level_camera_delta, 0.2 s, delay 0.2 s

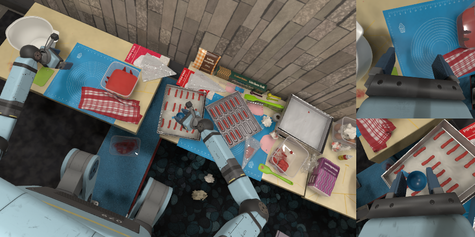R 172 1064 331, -55 67 49, 67 1 74, 47. L -423 1029 584, 40 83 40, 72 -1 -70, 86. Camera 1164, 14 95 28, 99 -15 0

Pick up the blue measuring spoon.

R577505434501468500496 L582490515502521497500
